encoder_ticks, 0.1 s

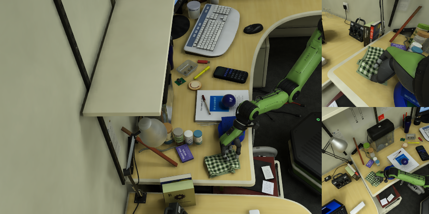R joints 48 -1 66 -71 36, 747 -127 15, 18 37 -91, 89 -46 -1, 14, tips 16 26 124, 15 67 125, 6 44 74, -10 41 66. Torso joints 494. Camera 1475 540 1452, -36 -57 -74, -77 63 -12
2592,2038,2798,1240,2459,14,16,26,124,15,67,125,6,44,74,-10,41,66,494

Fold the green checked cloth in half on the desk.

2591,2038,2791,1246,2458,7,15,31,124,15,64,125,6,44,75,-10,41,66,493
